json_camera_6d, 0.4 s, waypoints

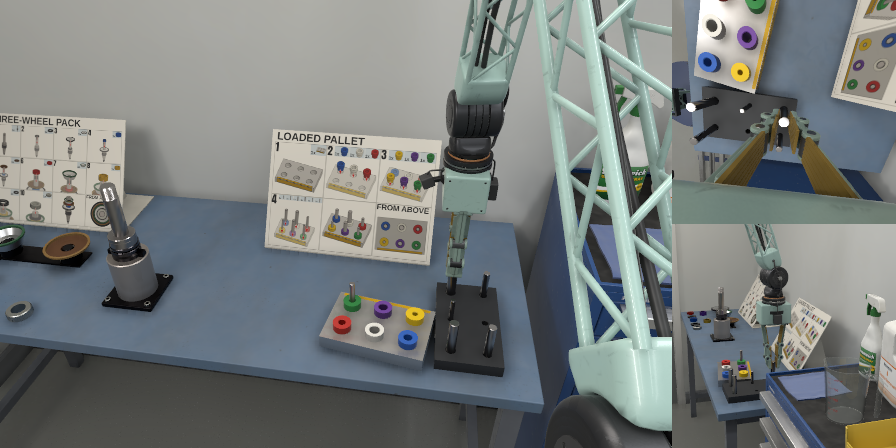R 252 83 1125, 3 83 56, 17 -56 81, 19. Base. Camera 816, -2 -83 -56
{"arm": {"position": [0.252, 0.083, 1.125], "rotation": [-0.985, -0.075, 0.157, 0.172, -0.559, 0.811], "gripper": 0.019}, "base": [0.000, 0.000, 0.000]}

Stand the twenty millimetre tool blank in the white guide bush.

{"arm": {"position": [0.242, 0.036, 1.085], "rotation": [-0.985, -0.074, 0.157, 0.172, -0.556, 0.813], "gripper": 0.011}, "base": [0.000, 0.000, 0.000]}
